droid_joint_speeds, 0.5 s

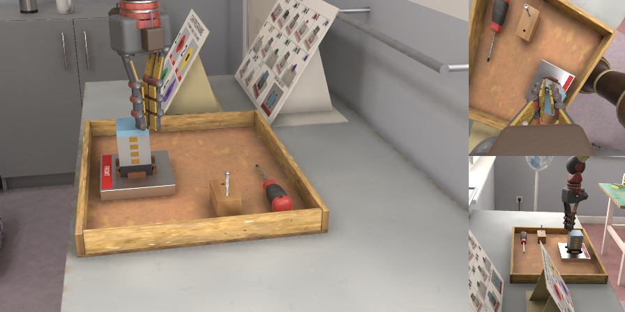R joints -18 22 36 97 0 25 72, 518 160 136, 0 0 -100, -80 -59 0, 8. Torso joints 352. Base. Camera 616 -842 494, 5 92 -40, 100 -5 0

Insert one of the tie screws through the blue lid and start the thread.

[-0.01, -0.03, 0.02, 0.02, -0.01, -0.02, 2.12, 1.00, 0.000, 0.000, 0.000, 0.000]
